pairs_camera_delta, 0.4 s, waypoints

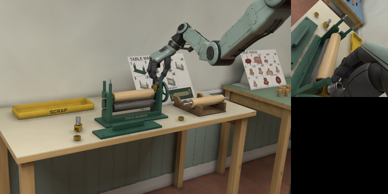R 64 -97 1700, -11 90 42, -93 5 -35, 12, tips 19 39 148, 31 69 150, 8 71 150, -13 50 71. Base. Camera 558, 5 -96 -27

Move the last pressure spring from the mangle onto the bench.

position x=+4 y=-43 z=-16 rotation rx=+0.0 ry=+2.2 rz=+0.6 grip=-12 thumb thumb_x=+1 thumb_y=+10 thumb_z=-3 index index_x=-1 index_y=-5 index_z=-2 middle middle_x=+0 middle_y=-4 middle_z=-2 ring ring_x=+0 ring_y=+1 ring_z=-3 | base forward=+0 left=+0 turn_left=+0.0
